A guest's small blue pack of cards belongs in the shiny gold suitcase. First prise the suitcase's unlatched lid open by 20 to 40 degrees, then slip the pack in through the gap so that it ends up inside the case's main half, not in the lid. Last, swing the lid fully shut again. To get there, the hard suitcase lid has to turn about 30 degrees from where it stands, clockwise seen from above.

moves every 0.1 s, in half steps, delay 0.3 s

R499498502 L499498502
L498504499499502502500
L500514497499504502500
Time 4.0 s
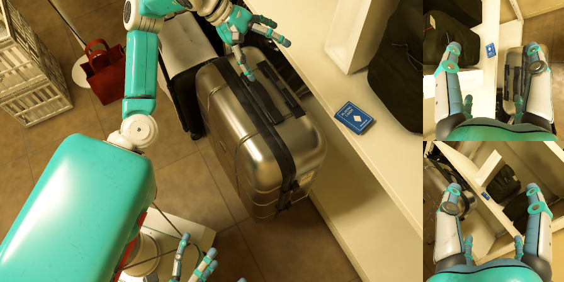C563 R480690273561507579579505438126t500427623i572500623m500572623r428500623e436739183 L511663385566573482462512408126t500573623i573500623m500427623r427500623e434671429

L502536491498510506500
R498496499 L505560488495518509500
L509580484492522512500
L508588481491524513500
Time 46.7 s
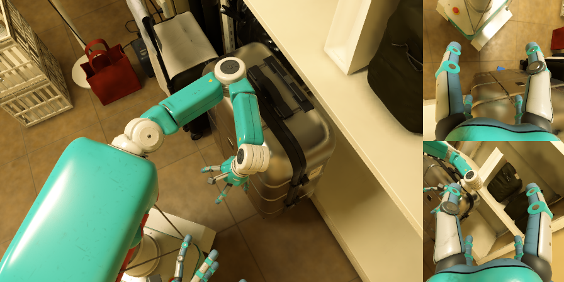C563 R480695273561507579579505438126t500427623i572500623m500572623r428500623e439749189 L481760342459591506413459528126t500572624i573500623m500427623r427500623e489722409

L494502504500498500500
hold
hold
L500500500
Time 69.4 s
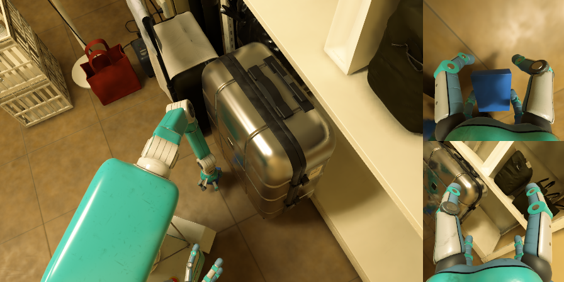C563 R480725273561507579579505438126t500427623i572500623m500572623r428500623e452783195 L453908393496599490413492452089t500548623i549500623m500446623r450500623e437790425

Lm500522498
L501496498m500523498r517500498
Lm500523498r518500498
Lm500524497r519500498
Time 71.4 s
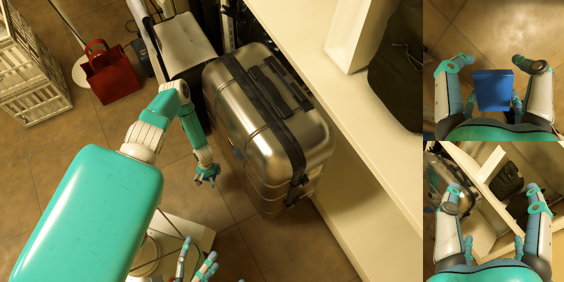C563 R479700274561507579579504438126t500427623i572500623m500572623r428500623e444758195 L453878389496599487411491455086t500548623i549500623m500449623r448500623e436763428

hold
Lm500531495r531500495
hold
Lr532500494
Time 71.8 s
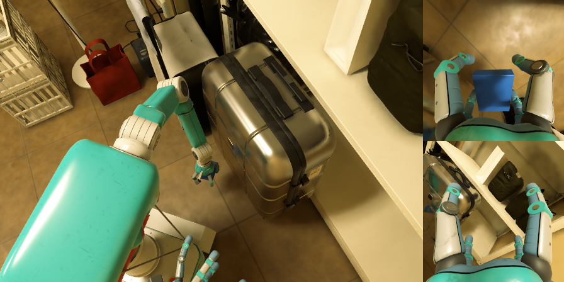C563 R480699273561507579579506438126t500427623i572500623m500572623r428500623e441756195 L452876389495599488411490455086t500548623i549500623m500449623r448500623e436760427

L500496500m500532495
L500490496t500499500i496500500m500513500r514500500
L501480489498500499500t500491499i484500499m500518499r519500499
L503464479493498501500t500481497i471500494m500531495r531500495
L505442467490498502500t500476495i466500490m500540490r540500491
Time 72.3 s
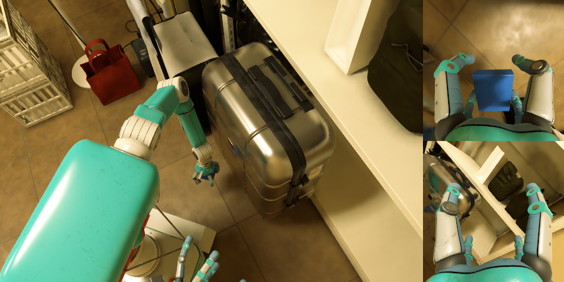C563 R480698273561507579579506438126t500427623i572500623m500572623r428500623e441756195 L453875389495599488411490455086t500548623i549500623m500449623r448500623e436760428

L509422455488498501500t500508501i512500501m500506500r506500500
L510412447486498502500i524500504m500506500r507500500
L510406443485498504500i528500503m500507500r508500500
L510404443485498504500t500506500i512500501m500509500r510500500
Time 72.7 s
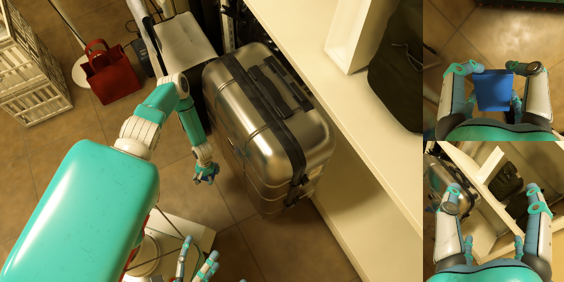C563 R480698273561507579579505438126t500427623i572500623m500572623r428500623e441756195 L453866383494598483412487455066t500528620i524500619m500449623r448500623e437754431

L510404443485498504500i502500500m500511500r511500500
L510406443486498502500m500512500r512500500
L511404441486498502500m500513499r513500500
L512404444485498504500m500514499r514500500
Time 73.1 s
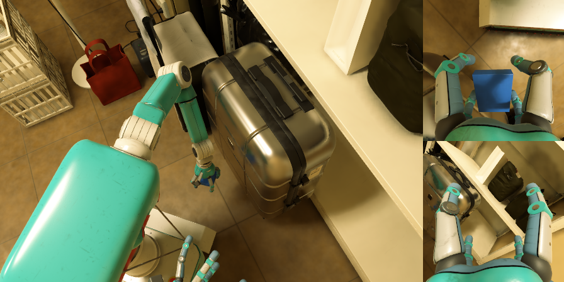C563 R480698273561507579579505438126t500427623i572500623m500572623r428500623e441756195 L456846371493596472413480455086t500547623i550500623m500447623r447500623e442743434

L517404446490500506500m500515499r515500499
L525404450497502510500m500515499r516500499
L531406455503506512500m500516499r517500499
L536410462508508515500m500517499r518500499
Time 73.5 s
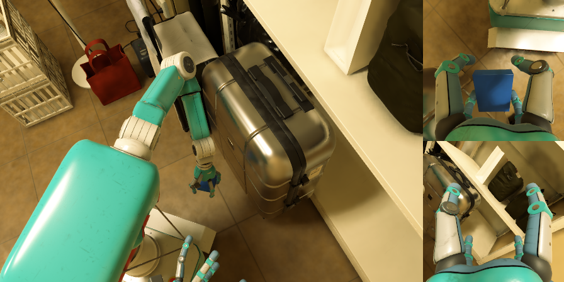C563 R480698273561507579579505438126t500427623i572500623m500572623r428500623e441756195 L458826358491592462414473456086t500547623i548500623m500448623r447500623e448735435

L539410466514508516500m500518499r519500499
L539404466516508517500m500519499r520500499
L539400466516510517500m500520498r521500498
L535396468516510517500m500521498r522500498
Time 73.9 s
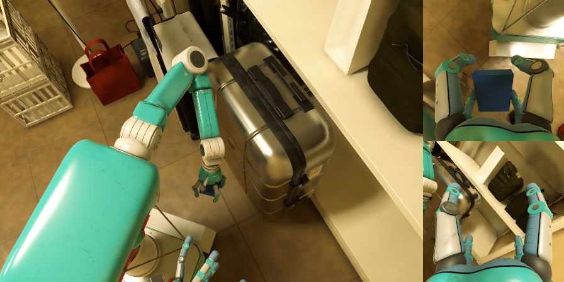C563 R480698273561507579579505438126t500427623i572500623m500572623r428500623e441756195 L465807349480592467415467458086t500547623i547500623m500448623r448500623e461730431

L531394468519508516500m500522498r523500498
L527394468517508515500m500523498r524500498
L523394471518506513500m500524498
L517392475519506511500r525500497
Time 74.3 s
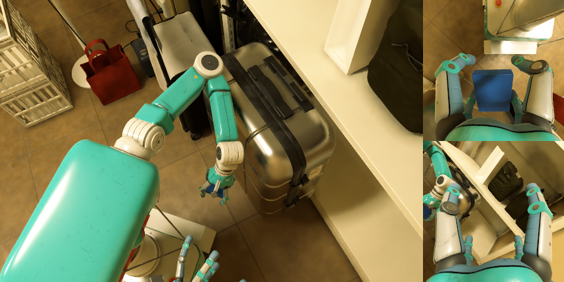C563 R480698273561507579579505438126t500427623i572500623m500572623r428500623e441756195 L473785342467592480417462459086t500547623i547500623m500448623r448500623e476731421

L511396477518504509500m500525497r526500497
L506404478514502507500m500526497r527500497e549456446
L502420483511502505500m500527497e535444461
L501444489507502504500m500528496r528500496e521458475
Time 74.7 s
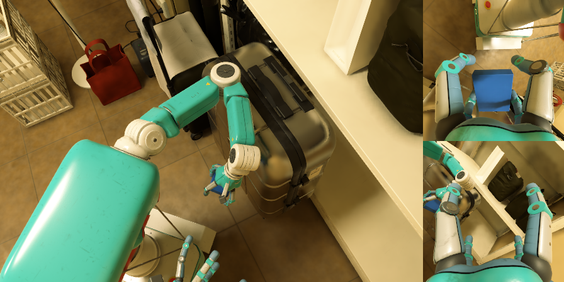C563 R480698273561507579579505438126t500427623i572500623m500572623r428500623e441756195 L478763336458591494419460457086t500547623i547500623m500448623r448500623e490728408

R497498501 L500468496505500503500m500529496r529500496
Lm500530496
Lm500531495r530500495
Lm500532495r531500495
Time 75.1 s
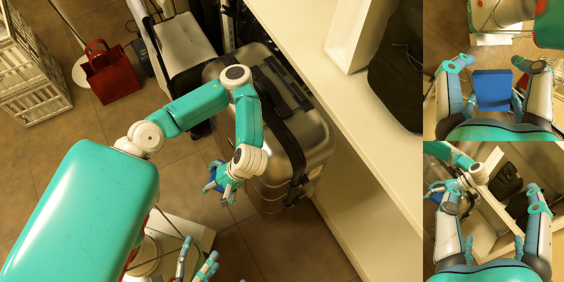C563 R480698273561507579579505438126t500427623i572500623m500572623r428500623e441756195 L478748333455589501420460455086t500547623i547500623m500448623r449500623e496720401

hold
Lm500533494r532500494
L501496503503498499500m500534494r533500494
L505494504506492501500m500535494
L509492504512488503500r534500493e501482503
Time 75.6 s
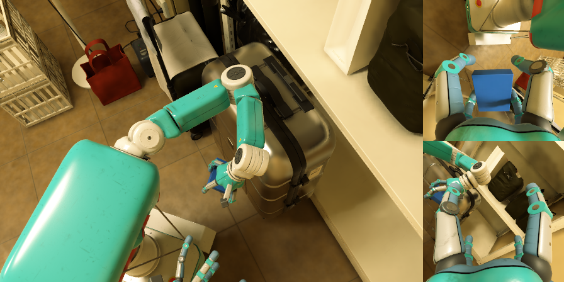C563 R480698273561507579579505438126t500427623i572500623m500572623r428500623e441756195 L478748333454589502420460454085t500547623i547500623m500448623r449500623e496719401

L514492507518482504500m500536493r535500493e501470503
L519490511522476504500m500537493r536500493e499466502
L523488516526468506500r536500492e496462503
L529484519528462507500m500538492r537500492e495456502
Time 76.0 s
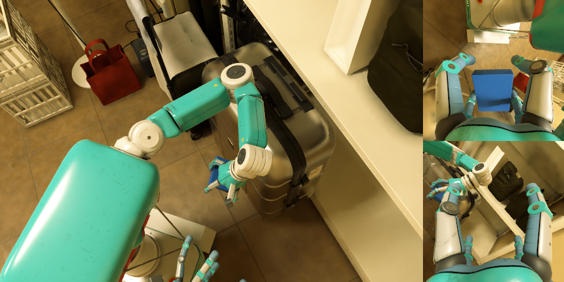C563 R480698273561507579579505438126t500427623i572500623m500572623r428500623e441756195 L480747334452588505426463444085t500547623i547500623m500448623r449500623e496716401

L534482521530458506500m500539492e492456507
L536480526533452505500m500539491r538500491e489452508
Re498500499 L538478532535446506500m500540491r539500491e484450510
L541472535534442508500e480452513
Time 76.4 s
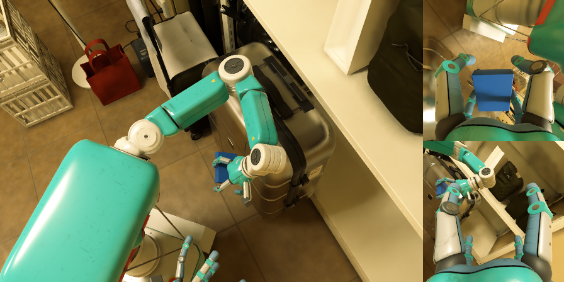C563 R480698273561507579579505438126t500427623i572500623m500572623r428500623e441756195 L487744338446584509446474420085t500547623i547500623m500449623r449500623e495707402

L542472541532440507500m500541490r540500490e477454515
L542470545530438508500e473458518
L539468548528436507500r541500490e470462521
L537470552525438508500e470468521
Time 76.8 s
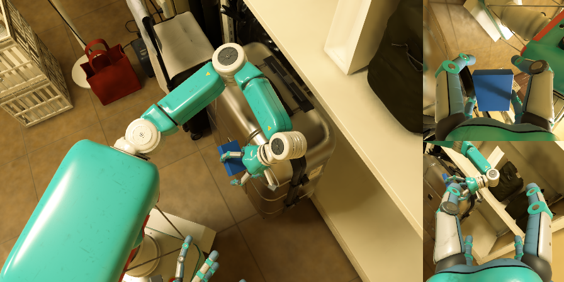C563 R480698273561507579579505438126t500427623i572500623m500572623r428500623e441756195 L495739346438579504486495401085t500547623i547500623m500449623r449500623e491697405

L534470552522440511500e470472521
L530472552519442511500e470478521
L524476552515446510500e469484523
L521478548513452511500e472488520
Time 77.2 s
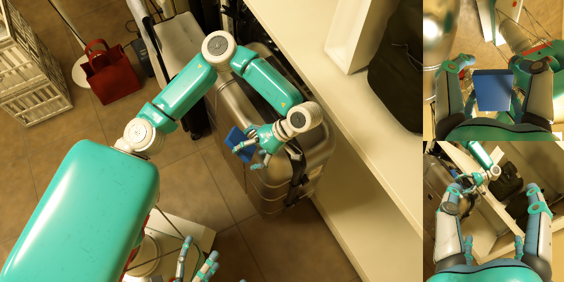C563 R480698273561507579579505438126t500427623i572500623m500572623r428500623e441756195 L504733356434575488533514406085t500547623i547500623m500449623r449500623e484689410

L517480544511458510500e476492517
L513486537507464508500e480494515
L509490531505470507500e482498514
L506490523504478506500e489498508
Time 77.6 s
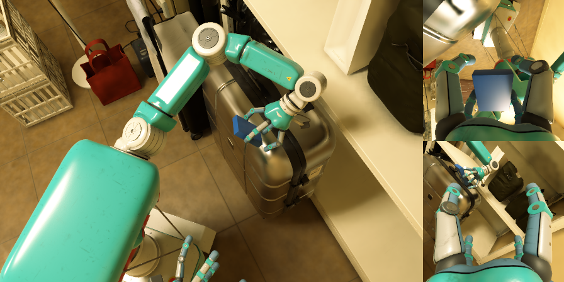C563 R480698273561507579579505438126t500427623i572500623m500572623r428500623e441756195 L509729366436571471563526426085t500547623i547500623m500449623r449500623e478687414

L504492515503486504500
hold
hold
hold
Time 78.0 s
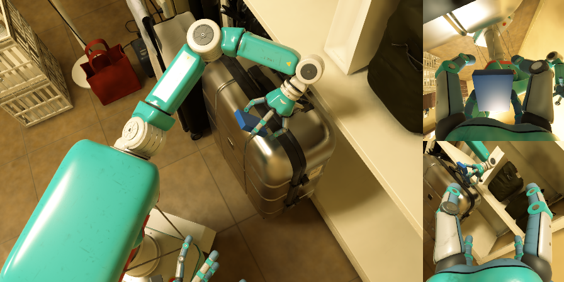C563 R480698273561507579579505438126t500427623i572500623m500572623r428500623e441756195 L510728371439570462573531439085t500547623i547500623m500449623r449500623e475686416

hold
hold
L497496501
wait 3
L500508504
L501522507
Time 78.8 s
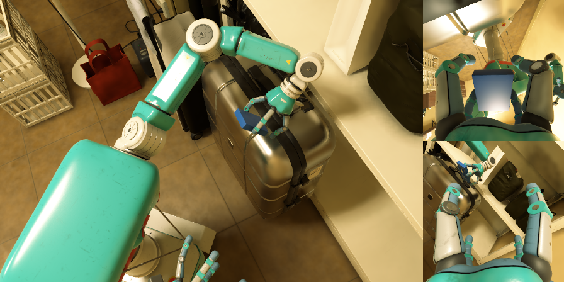C563 R480698273561507579579505438126t500427623i572500623m500572623r428500623e441756195 L510728371439570462573531440085t500547623i547500623m500449623r449500623e475686416

L504540511
L505552512
L505552512
L503542508
L500530504
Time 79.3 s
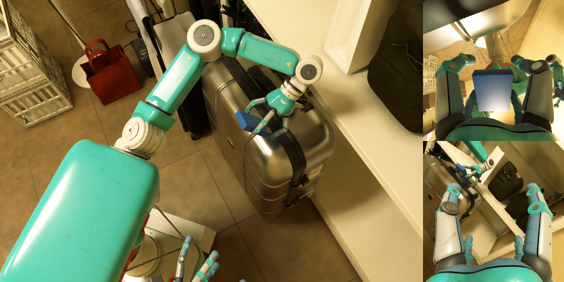C563 R480698273561507579579505438126t500427623i572500623m500572623r428500623e441756195 L511734373439570462573531440085t500547623i547500623m500449623r449500623e476688416

L499522502
L500512500
L500506500
hold
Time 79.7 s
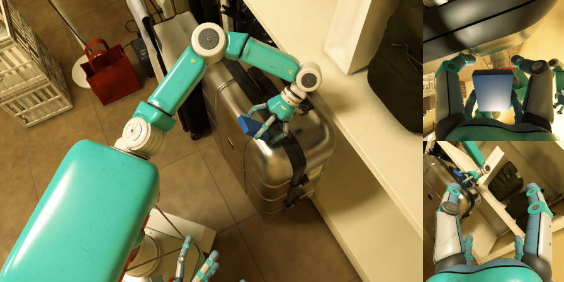C563 R480698273561507579579505438126t500427623i572500623m500572623r428500623e441756195 L512743375439570462573531440085t500547623i547500623m500449623r449500623e477690416

Li505500501
L498500499497500501500i507500501
hold
Li508500501
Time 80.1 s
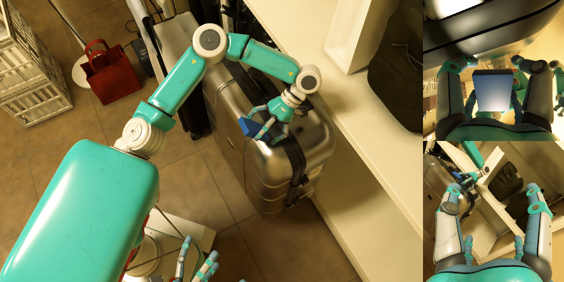C563 R480698273561507579579505438126t500427623i572500623m500572623r428500623e441756195 L512745375439570462573531440085t500547623i542500623m500449623r449500623e478690416

L496500498i509500501
L491500496i510500501
L483500494i511500501
L469500490i512500501
L455502487499502502500i512500500
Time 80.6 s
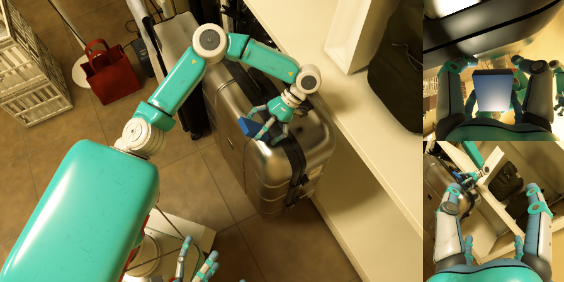C563 R480698273561507579579505438126t500427623i572500623m500572623r428500623e441756195 L511745374439570462573531440085t500547623i543500623m500449623r449500623e477690416

L443502485499504502500i513500500
L437502487
L432502489497502501500i515500500
L429500490497504501500
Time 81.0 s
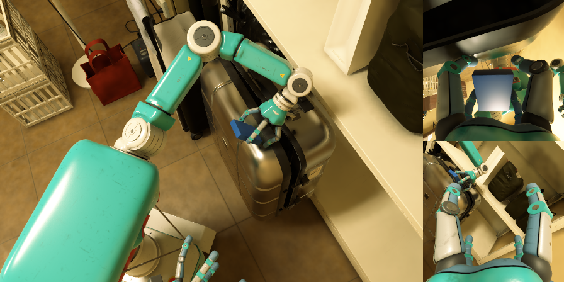C563 R480698273561507579579505438126t500427623i572500623m500572623r428500623e441756195 L503744372438570463572532439085t500547623i543500623m500449623r449500623e472690420

L427502494499504502500i516500500
L428502496i517500500
L429502499499502502500
L428502501i518500499e450526525
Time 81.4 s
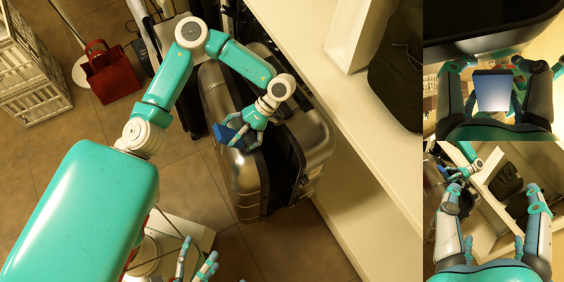C563 R480698273561507579579505438126t500427623i572500623m500572623r428500623e441756195 L489744369438570464571531436085t500547623i543500623m500449623r449500623e463693426

L429502503499504502500i519500499e451530523
L432502507i520500499
L436502509499502502500i520500499
L440502509501502503500i521500498
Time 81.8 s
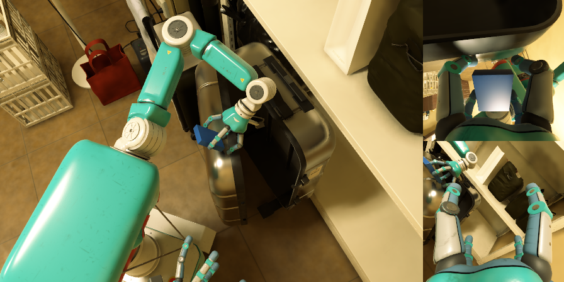C563 R480698273561507579579505438126t500427623i572500623m500572623r428500623e441756195 L474744368437569465569531435085t500547623i543500623m500449623r449500623e452697431

L446502509i522500498
L453502510499502502500i522500498
L459502511i523500498
L463502511499502502500
